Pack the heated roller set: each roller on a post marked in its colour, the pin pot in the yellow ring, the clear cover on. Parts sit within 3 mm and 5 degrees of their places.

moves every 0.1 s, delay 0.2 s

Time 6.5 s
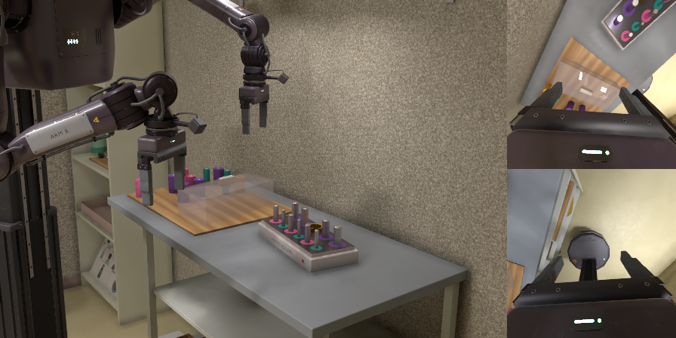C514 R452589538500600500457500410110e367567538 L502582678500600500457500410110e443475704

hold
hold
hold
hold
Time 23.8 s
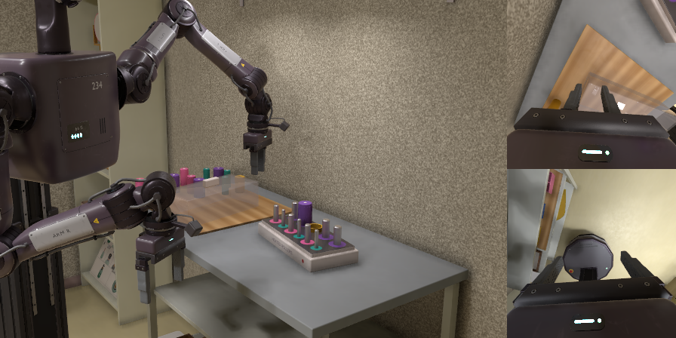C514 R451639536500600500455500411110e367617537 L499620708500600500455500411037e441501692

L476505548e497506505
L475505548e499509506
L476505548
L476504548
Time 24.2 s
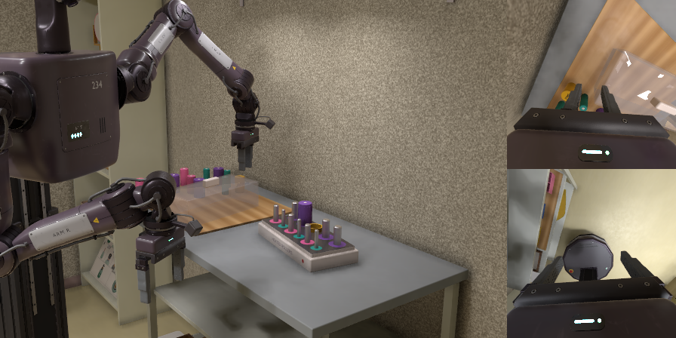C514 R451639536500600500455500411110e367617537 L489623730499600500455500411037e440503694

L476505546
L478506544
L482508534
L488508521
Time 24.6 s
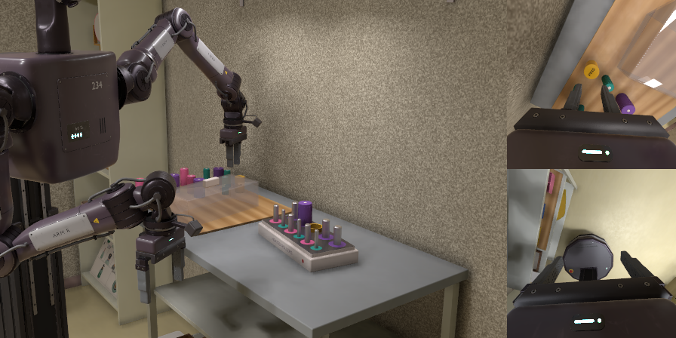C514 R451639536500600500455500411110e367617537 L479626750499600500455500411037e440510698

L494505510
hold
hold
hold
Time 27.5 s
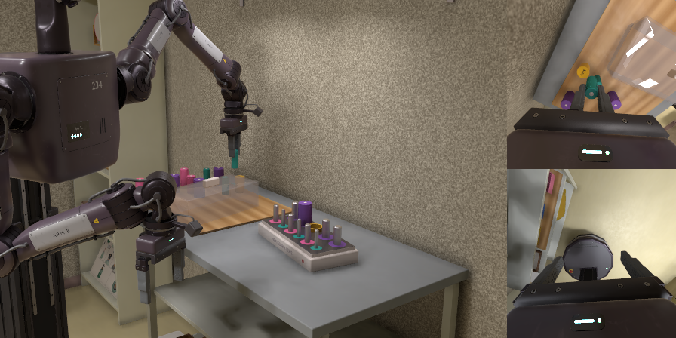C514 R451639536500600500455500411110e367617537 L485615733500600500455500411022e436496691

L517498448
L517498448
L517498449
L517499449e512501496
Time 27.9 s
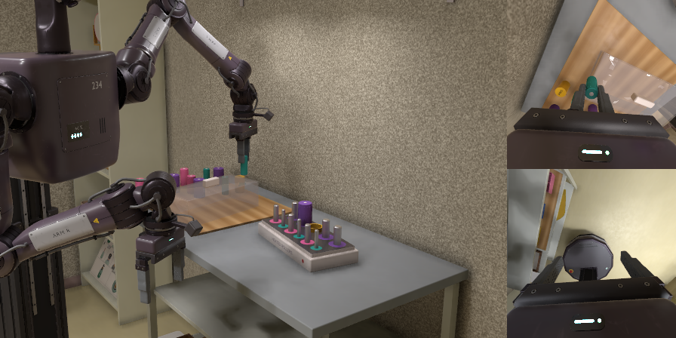C514 R451639536500600500455500411110e367617537 L493614711500600500455500411022e437494688

L517499449
L517498448
L517498448
L517499449
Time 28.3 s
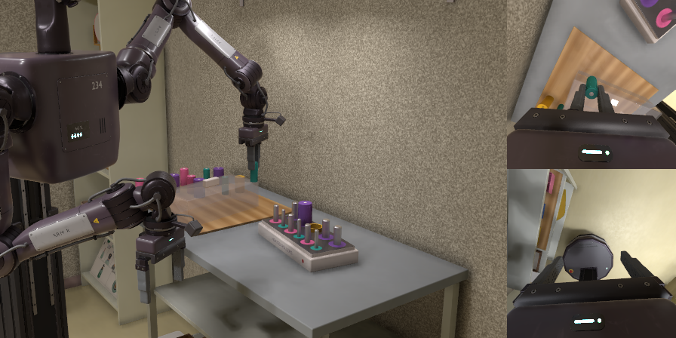C514 R451639536500600500455500411110e367617537 L501614688500600500455500411022e442495687

L517498448e525509493
L517498448e527508489
L517498448e529508486
L517498448e530507481
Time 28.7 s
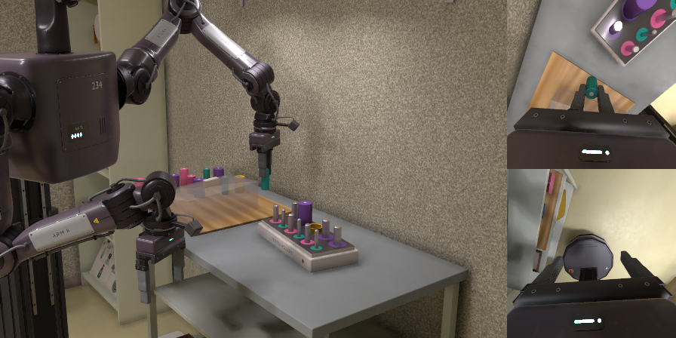C514 R451639536500600500455500411110e367617537 L509613666500600500455500410022e452499684

L517498449e530504475
L517497448
L517497447
L517498448e527505467
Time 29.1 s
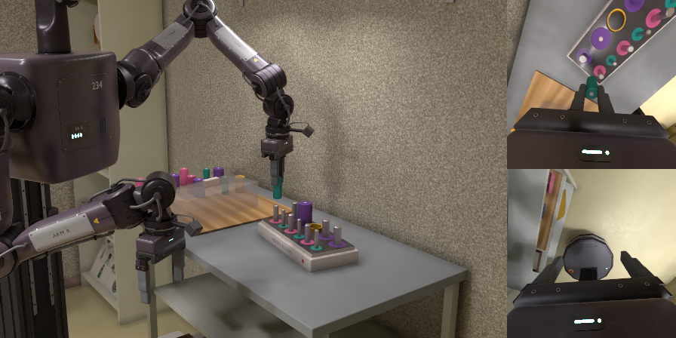C514 R451639536500600500455500411110e367617537 L517613643499600501456500410022e465500674

L516498450e526513472
L515498455e523515475
L510498466e516510478
L505498478e510507485
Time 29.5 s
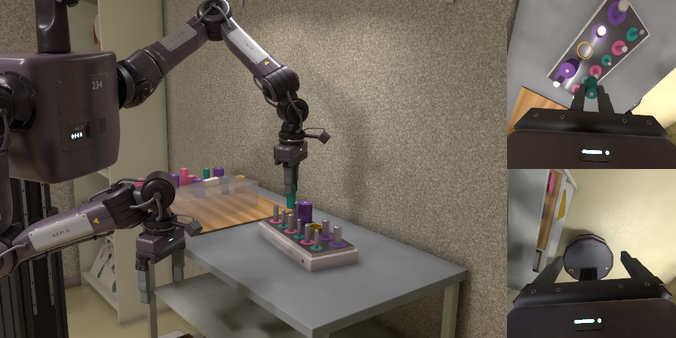C514 R451639536500600500455500411110e367617537 L525613621500600501456500410022e476504661

L502498490
hold
hold
L498499500
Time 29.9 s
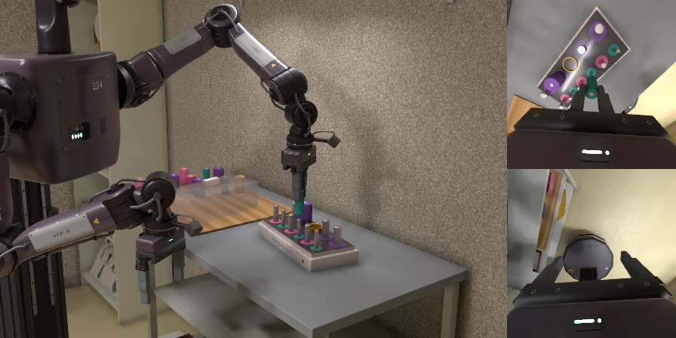C514 R451639536500600500455500411110e367617537 L528612613500600500455500410022e478506658

L498500499
L498504500
L498508501
L499511501
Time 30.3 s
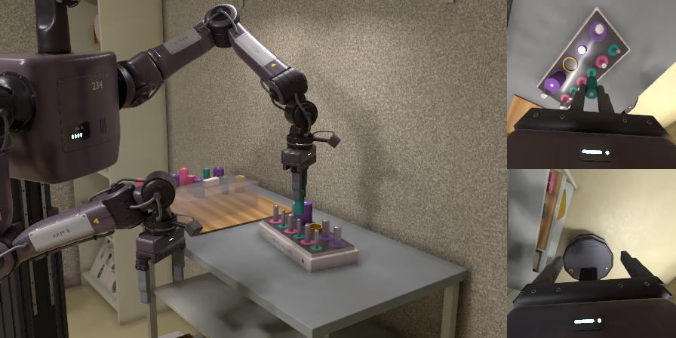C514 R451639536500600500455500411110e367617537 L528613613500600500455500410022e478506658

L499512500
L499516499
L499519499
L498520499
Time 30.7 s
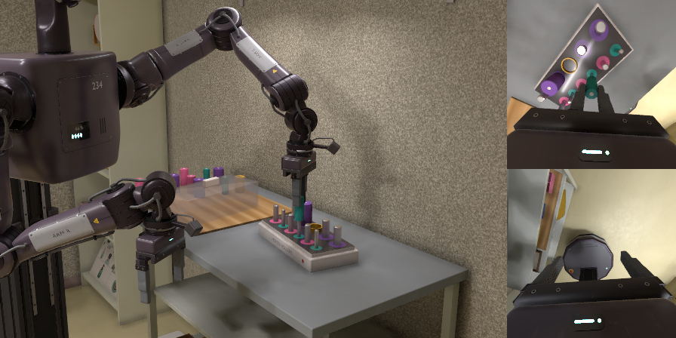C514 R451639536500600500455500411110e367617537 L528618613500600500456500410022e480509657

L498517500
L499512500
L499508500
hold
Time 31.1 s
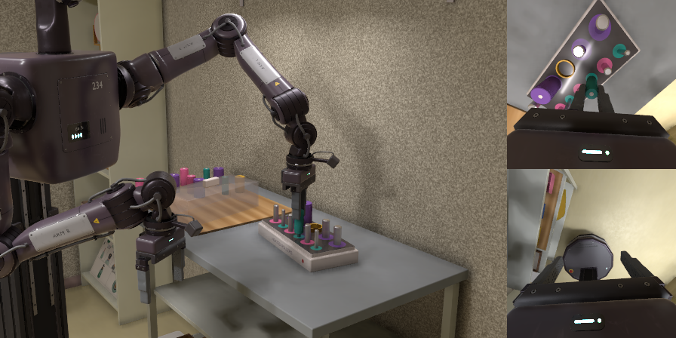C514 R451639536500600500455500411110e367617537 L528627613500600500455500410022e483513656

hold
L498501500
hold
L499499500500500500500
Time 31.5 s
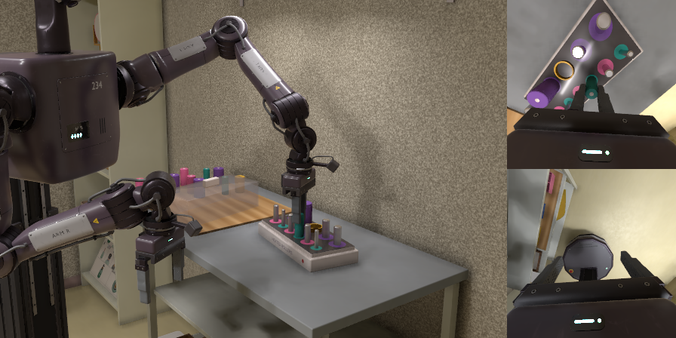C514 R451639536500600500455500411110e367617537 L528628613500600500455500410022e483514655

hold
hold
hold
L499499500500500500510
L499499500500500500509
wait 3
L498499499
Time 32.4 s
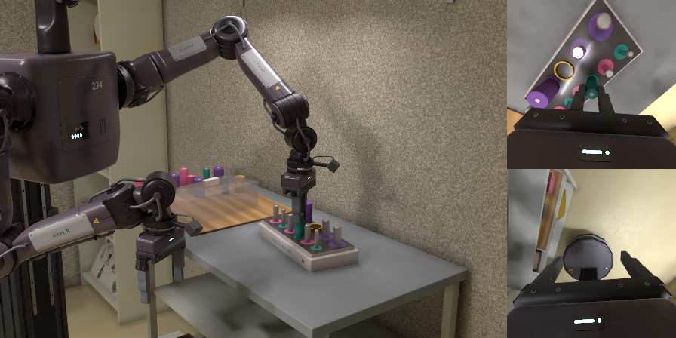C514 R451639536500600500455500411110e367617537 L528628613500600500455500410032e483514655

hold
L498493499
L498486500
L496475506
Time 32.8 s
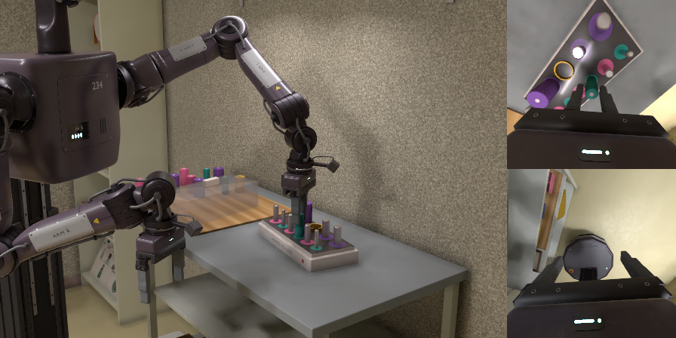C514 R451639536500600500455500411110e367617537 L528627613500600500455500410031e483513656

L493466514500500500521
L487470528
L482482543
L480494551
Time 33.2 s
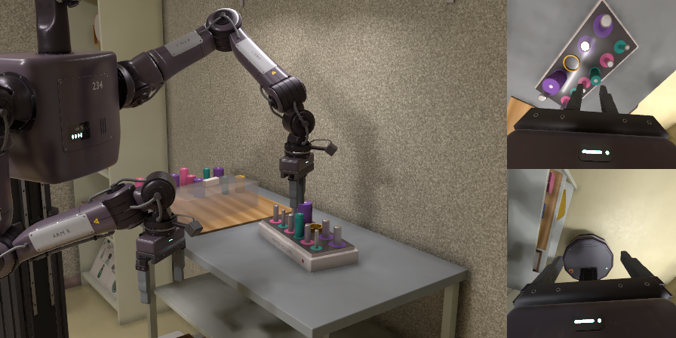C514 R451639536500600500455500411110e367617537 L525616620500600500455500411031e476507664

L479500552
L479503551
L479504551501500500500e471513536
L479504550e469510531
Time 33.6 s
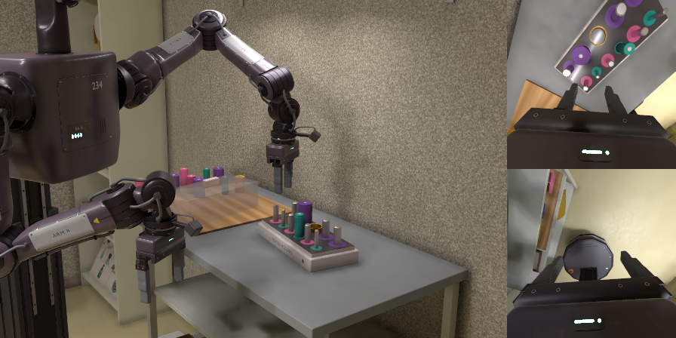C514 R451639536500600500455500411110e367617537 L517615642500600499455499411052e464511684

L479503548e470503523
L479503548e470491514
L479503550e472482506
L478503552e474480502
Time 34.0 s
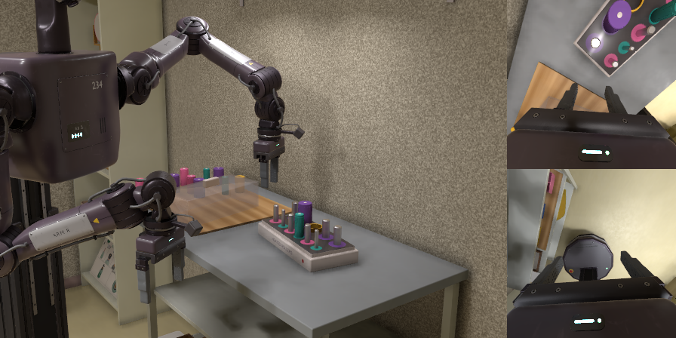C514 R451639536500600500455500411110e367617537 L508617664500600499455500411052e449512695

L478503553e477482500
L478504553e481485499
L478504552e485488498
L478504551
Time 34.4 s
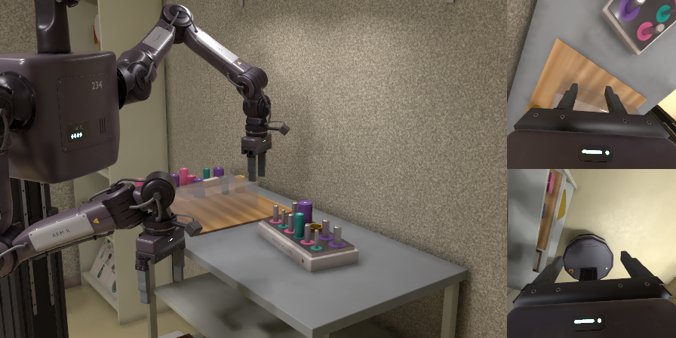C514 R451639536500600500455500411110e367617537 L499619687500600500455500411052e439504695

L479504551
L479503551
L478503551
L478504552
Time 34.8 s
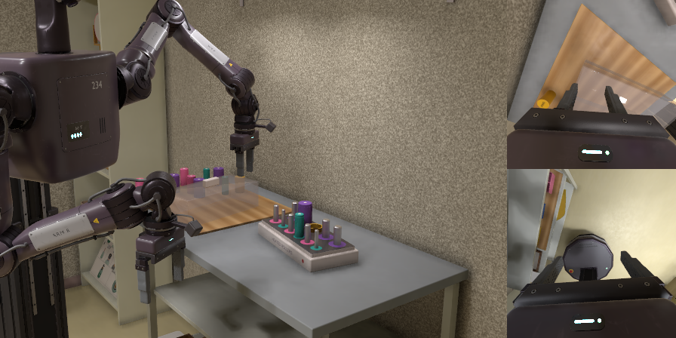C514 R451639536500600500455500411110e367617537 L490621709500600500455500411052e433501695

L479504551
L479504551
L479503551
L479503551
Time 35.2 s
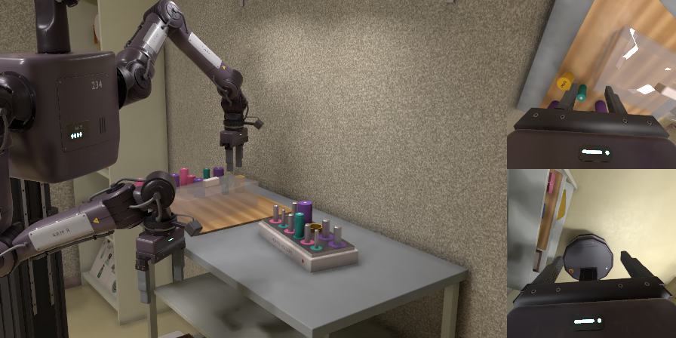C514 R451639536500600500455500411110e367617537 L481624732500600500455500411052e432503697

L479504550
L479505549
L480506547
L484507538
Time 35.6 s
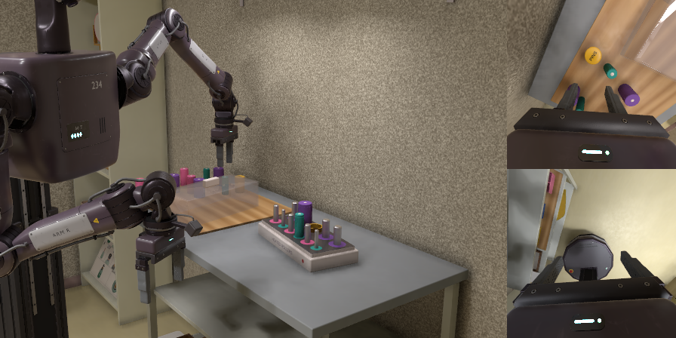C514 R451639536500600500455500411110e367617537 L472626755500600500455500411052e434510700

L489507524
L494505511
hold
hold
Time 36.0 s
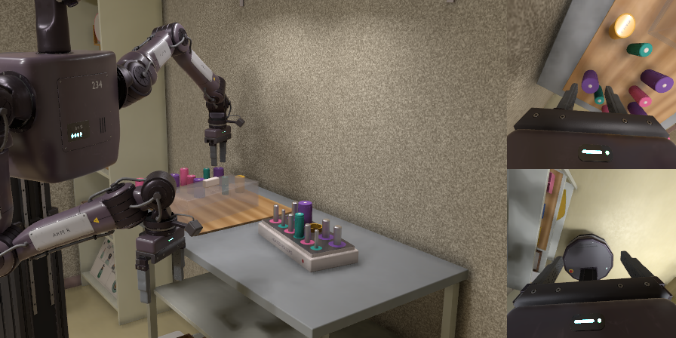C514 R451639536500600500455500411110e367617537 L467629767500600500455500411052e436518703

hold
L499501500
L499508500
L499516499500500500489
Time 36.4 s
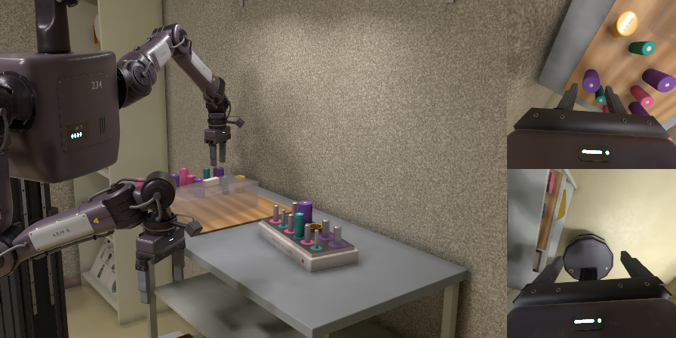C514 R451639536500600500455500411110e367617537 L467629767500600500455500411052e436518703

L499518499
L499516500
L499509500
hold
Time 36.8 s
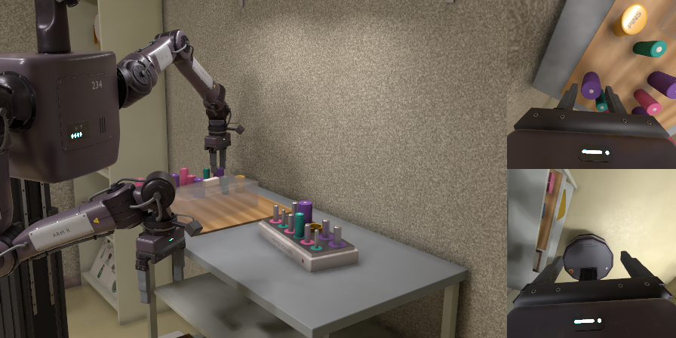C514 R451639536500600500455500411110e367617537 L467637767500600500455500411045e437524704

hold
L498498499500500500487
hold
hold
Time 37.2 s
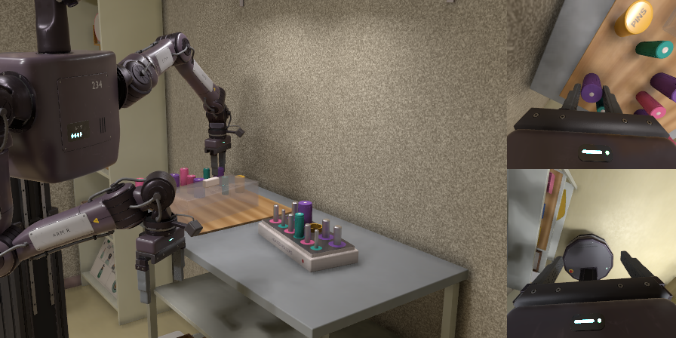C514 R451639536500600500455500411110e367617537 L467638767500600500455500411037e437524704

hold
L499498499
L499492499
L499482500
L499467499
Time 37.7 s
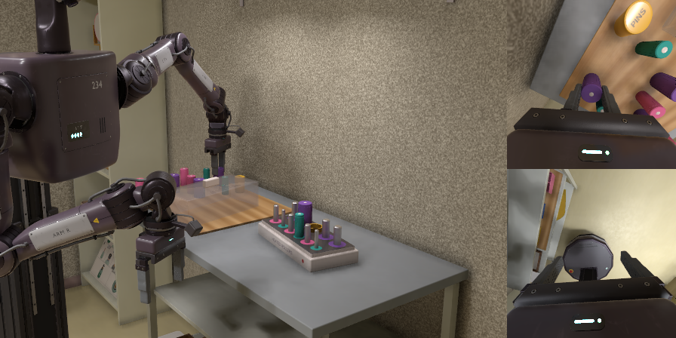C514 R451639536500600500455500411110e367617537 L467637767500600500455500411037e437523704

L500457495
L507458483
L514466470
L519478460e500473485
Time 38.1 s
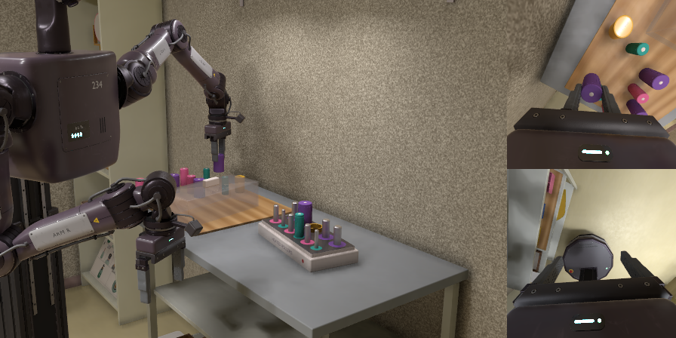C514 R451639536500600500455500411110e367617537 L468621764500600501455500411037e434511701

L522489454
L524495451
L524497451
L523498451
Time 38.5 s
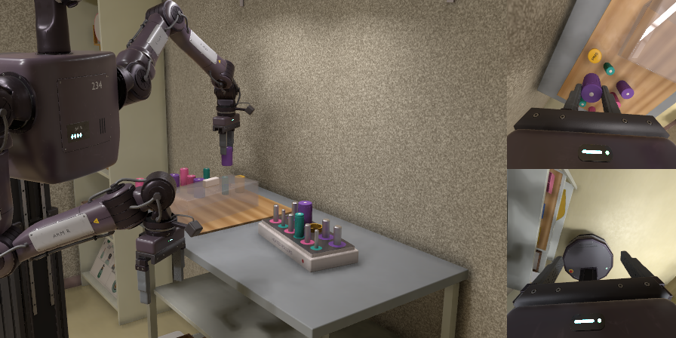C514 R451639536500600500455500411110e367617537 L479615745500600501455500411037e434501695

L523498451
L524498451
L524498451
L524499451
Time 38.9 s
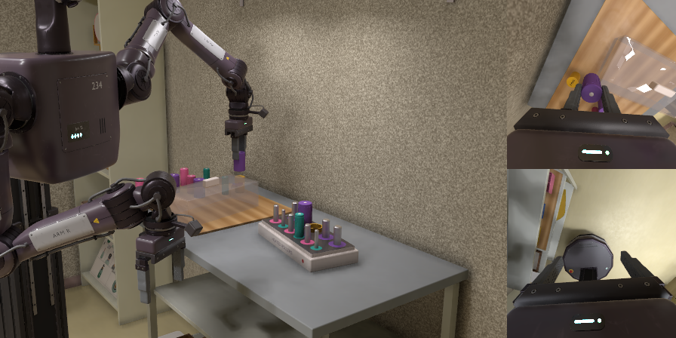C514 R451639536500600500455500411110e367617537 L490614723500600501455500411037e434498692

L524498452e513502498
L524498452e515503497
L523498451
L523498450
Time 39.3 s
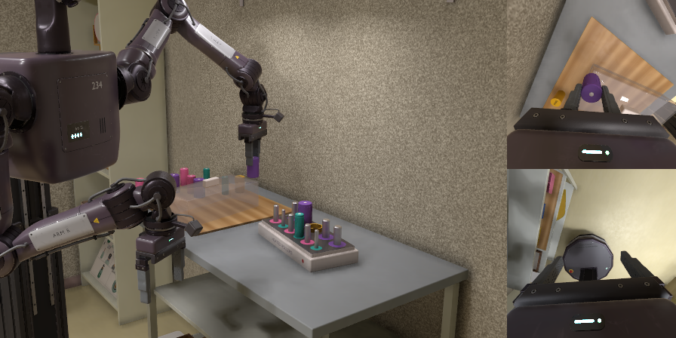C514 R451639536500600500455500411110e367617537 L501614702500600500455500411037e439498691

L524498451
L523498451
L523498451e528511492
L524498451e530509487
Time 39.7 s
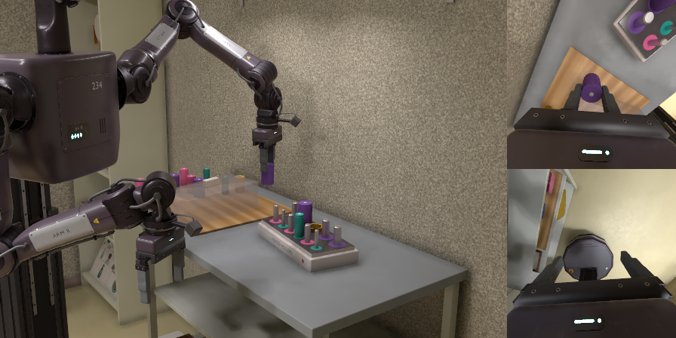C514 R451639536500600500455500411110e367617537 L512613680500600500455500411037e448503690

L524497451e531508483
L523497453e530505478
L521497456e528501475
L515498466
